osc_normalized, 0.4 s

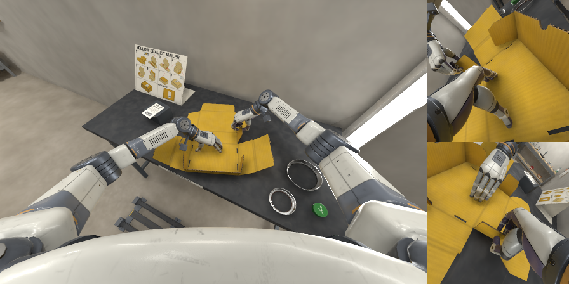R 636 -143 53, -4 1 -100, 8 100 1, 5, tips 17 31 107, 18 59 108, 7 43 74, -10 40 66, -21 39 59. L 531 23 13, 3 -7 -100, 1 100 -7, 96, tips 14 19 118, 21 -106 124, 4 -106 126, -12 -106 122, -28 -103 103. Base. Head 0 54. Camera 117 0 647, 60 0 -80, 0 -100 0

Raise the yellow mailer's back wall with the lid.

[0.000, 0.000, 0.000, 0.000, 0.000, 0.000, 1.00, 0.000, 0.024, 0.000, 0.000, -0.034, 0.001, 0.000, 0.000, 0.000, 0.000, 0.000, 0.000, 0.000, 0.000, 0.000, 0.000, 0.000, 0.000, 0.000, 0.000, 0.000, -0.97, 0.000, 0.000, 0.000, 0.000, 0.000, 0.000, 0.000, 0.000, 0.000, 0.000, 0.000, 0.000, 0.000, 0.000, 0.000, 0.000, 0.000, 0.000, 0.000, 0.000]
